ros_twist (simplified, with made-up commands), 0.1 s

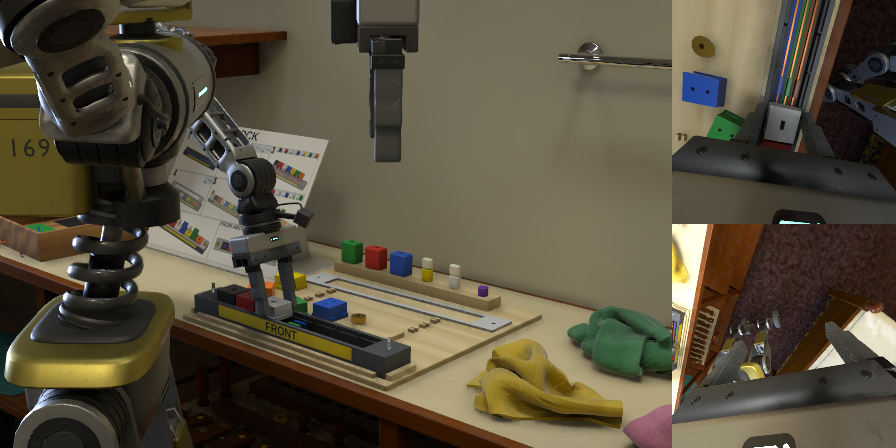R 313 -345 1229, 0 0 -100, 0 -100 0, 110. L 174 355 840, 19 -18 -97, -68 -74 0, 50. Base. Camera 273 -1180 1361, 0 97 -24, 100 0 0

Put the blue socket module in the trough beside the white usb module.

right_twist: {linear: {x: 0.000, y: 0.000, z: 0.000}, angular: {x: 0.00, y: 0.00, z: 0.00}}
right_gripper: {position: 0.110}
left_twist: {linear: {x: -0.002, y: 0.001, z: 0.048}, angular: {x: 0.00, y: 0.00, z: 0.00}}
left_gripper: {position: 0.050}
cmd_vel: {linear: {x: 0.000, y: 0.000}, angular: {z: 0.00}}
